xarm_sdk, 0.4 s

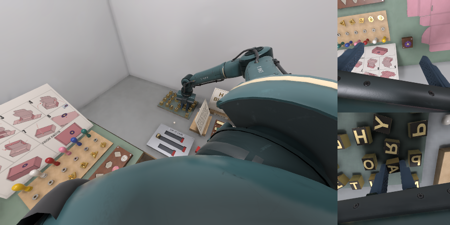R 418 -480 32, 0 0 -100, -89 -45 0, 23. L 433 392 400, 0 0 -100, 0 100 0, 110. Base. Head -41 49. Camera 88 -51 592, 49 -43 -76, -66 -75 0
right.set_servo_cartesian([418.0, -480.4, 32.5, 180.0, -0.2, -63.4])
right.set_gripper_position(178)
left.set_servo_cartesian([433.0, 392.2, 400.1, 180.0, 0.0, -179.9])
left.set_gripper_position(850)
base.move(0.0, 0.0, 0.0)
head.move(-41.0, 49.0)

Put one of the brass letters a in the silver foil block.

right.set_servo_cartesian([405.4, -438.9, 75.3, 180.3, -0.3, -49.7])
right.set_gripper_position(1)
left.set_servo_cartesian([432.9, 392.2, 400.2, 180.0, 0.0, -179.9])
